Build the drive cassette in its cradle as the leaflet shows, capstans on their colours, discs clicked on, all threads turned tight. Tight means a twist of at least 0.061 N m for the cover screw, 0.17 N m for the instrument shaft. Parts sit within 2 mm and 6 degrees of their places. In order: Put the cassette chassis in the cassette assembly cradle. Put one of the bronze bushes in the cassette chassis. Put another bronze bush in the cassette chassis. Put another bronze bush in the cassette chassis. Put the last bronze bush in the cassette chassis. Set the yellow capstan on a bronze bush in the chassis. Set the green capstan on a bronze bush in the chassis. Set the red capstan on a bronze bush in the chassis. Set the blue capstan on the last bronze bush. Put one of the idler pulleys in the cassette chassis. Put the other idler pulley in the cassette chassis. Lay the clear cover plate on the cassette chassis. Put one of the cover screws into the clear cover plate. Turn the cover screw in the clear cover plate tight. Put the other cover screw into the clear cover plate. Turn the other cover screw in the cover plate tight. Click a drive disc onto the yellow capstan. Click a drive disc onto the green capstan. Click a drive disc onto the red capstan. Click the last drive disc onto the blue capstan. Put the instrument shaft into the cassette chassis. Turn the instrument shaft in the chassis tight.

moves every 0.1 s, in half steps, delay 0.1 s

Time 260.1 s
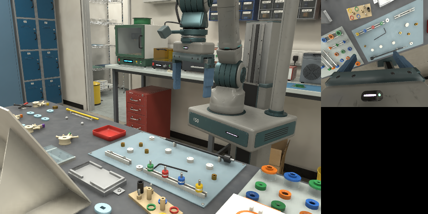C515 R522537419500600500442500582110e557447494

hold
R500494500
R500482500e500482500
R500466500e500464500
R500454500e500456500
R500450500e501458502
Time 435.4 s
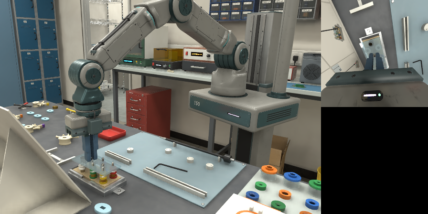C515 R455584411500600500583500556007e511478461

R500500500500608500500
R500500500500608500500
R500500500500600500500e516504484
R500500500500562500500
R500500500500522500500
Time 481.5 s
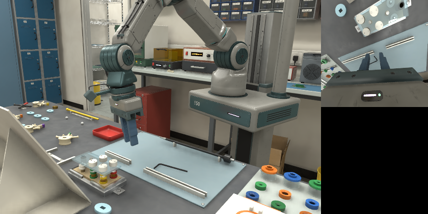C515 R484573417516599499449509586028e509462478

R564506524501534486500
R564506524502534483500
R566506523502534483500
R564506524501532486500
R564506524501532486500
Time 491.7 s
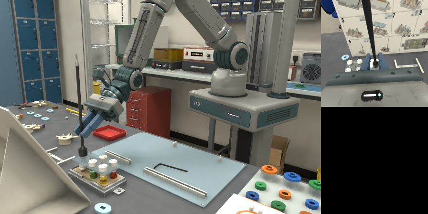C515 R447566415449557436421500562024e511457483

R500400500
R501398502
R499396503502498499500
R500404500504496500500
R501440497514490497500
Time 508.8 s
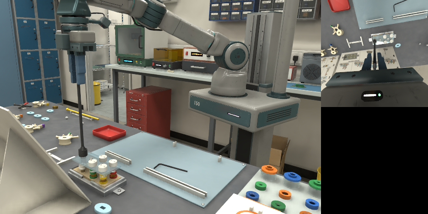C515 R448532416500600500575500434017e491480493

R500500500500546500500
R500498500500586500500e505492497
R500498500500604500500
R500498500500606500500
R500500500500606500500e508488498
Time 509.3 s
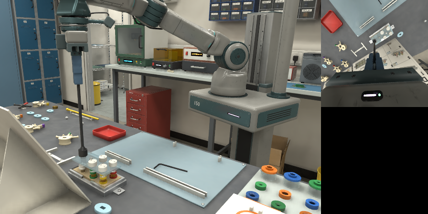C515 R448532416500600500530500405007e492479492

R500500500501608502500
R501500502500608500500
R500500500500608500500e508488498
R500500500500606500500
R500500500500606500500
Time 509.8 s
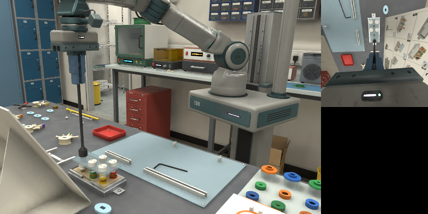C515 R448532416500600500434500425007e494475491

R500500500501608502500
R500500500500608500500e509490495
R498500501500606500500
R500500500500606500500
R500500500500608500500
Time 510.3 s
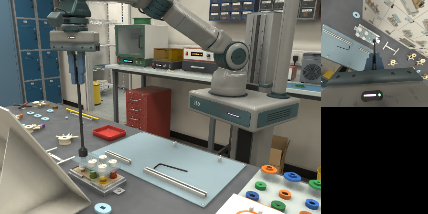C515 R448532416500600500401500516007e497471489

R500500500501608502500e510488494
R500500500500606500500
R498500501500606500500
R500500500500608500500
R500500500500608500500
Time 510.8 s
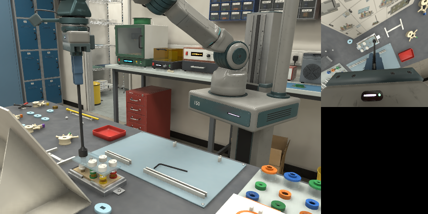C515 R448532416500600500461500592007e500468487

R500500500500606500500e512492493
R500500500500606500500
R500500500500608500500
R500500500500608500500
R500500500500606500500
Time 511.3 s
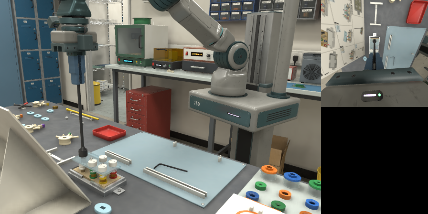C515 R448532416500600500559500581007e504465484

R500500500500606500500e511492491
R500500500500608500500
R500500500498600501500
R500500500500562500500
R500500500500522500500
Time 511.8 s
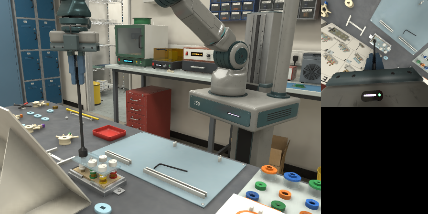C515 R448532416500600500600500495007e507463480

hold
hold
R500498500500454500510
R500496500500408500500e487508514
R500496500500394500500
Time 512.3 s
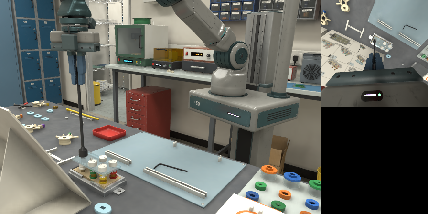C515 R448532416500600500600500499009e507463480

R498498501500394500500
R500500500500394500500
R500500500500392500500e484508516
R500500500500392500500
R500500500500394500500
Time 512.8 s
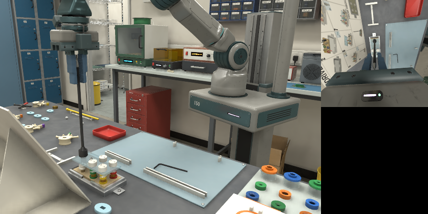C515 R448532416500600500554500584017e504465484

R500500500500394500500
R500498500500392500500e485514511
R499500503500392500500
R499502503502394499500
R500500500501394502500
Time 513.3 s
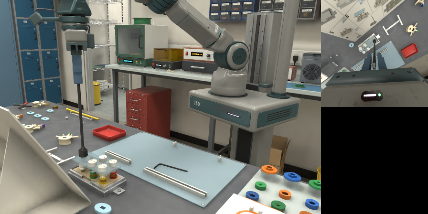C515 R448532416500600500456501590017e500468487

R500500500501394502500e485514511
R501500502500394500500
R500500500500392500500
R502498499500392500500
R502500499502394499500
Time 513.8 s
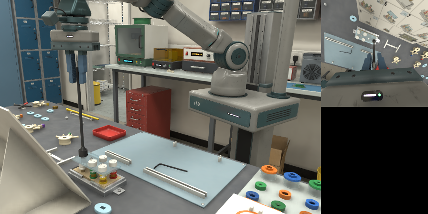C515 R448531416500600500401500510017e497471490

R498502501502394499500e487518505
R498500501500392500500
R500500500500392500500
R502500499500394500500e491516505
R502502499500394500500
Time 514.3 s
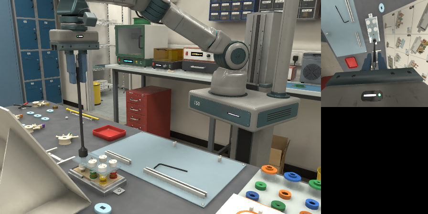C515 R448531416500600500439500421017e494475491

R498502501500392500500
R500500500500392500500e492514507
R500502500500394500500
R500502500500394500500
R500500500500400500500e491514505
